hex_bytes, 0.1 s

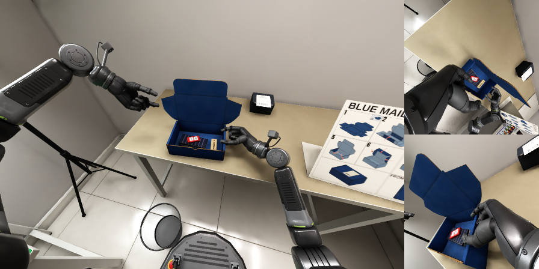R 89 436 393, -97 20 14, 15 2 99, 32, tips 16 14 124, 15 80 125, 6 43 74, -10 40 66, -21 39 60. L -177 276 431, 96 27 -10, 22 -91 -36, 35, tips 15 -13 124, 15 -81 125, 6 -44 74, -10 -40 66, -21 -39 59. Base. Head 6 41. Camera 1314, -1 74 68, 100 1 0

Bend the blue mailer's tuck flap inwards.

800800800800800800A898008008008008008008008008008008008008008008008197FE80781B81879CA3E800800800800800800800800800800800800800800800800800800800800
